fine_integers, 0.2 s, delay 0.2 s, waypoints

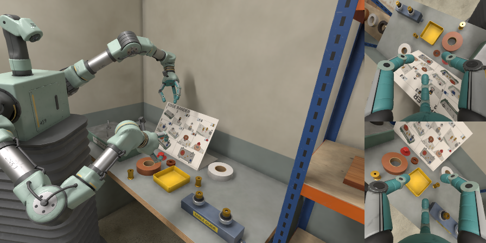R 538 39 1042, 25 78 -57, 95 -30 0, 72, tips 0 -44 147, 38 22 147, -38 22 147. L 547 374 1158, 22 -54 -81, -93 -36 -1, 61, tips 0 46 147, 30 -17 147, -30 -17 147. Base. Camera 701 -774 1486, -8 93 -36, 99 10 5
53774,3861,104194,-19263,-14075,-10072,7184,0,-4367,14654,3792,2204,14691,-3823,2225,14688,54684,37417,115809,22316,-15362,7258,6064,0,4636,14701,2961,-1732,14702,-2960,-1733,14702,0,0,0

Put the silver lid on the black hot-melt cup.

53754,3780,104226,-19296,-14135,-10056,7230,0,-4382,14577,3786,2195,14698,-3863,2172,14598,52449,41384,115074,21130,-17761,5742,4679,0,3413,14701,2486,-1487,14698,-2486,-1487,14698,-3,7,-10
